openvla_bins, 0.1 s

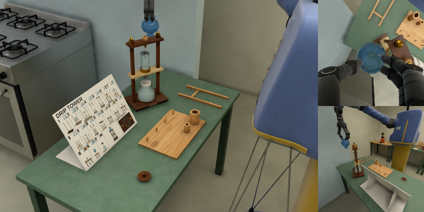R -49 -496 1881, 0 82 57, -6 57 -82, 46, tips 0 -34 176, 15 35 178, -15 34 178. Base. Camera 1136, 0 -82 -57

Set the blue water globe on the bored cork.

124 125 110 128 128 128 51 128 128 128 128 128 128 128 128 128 128 128 128
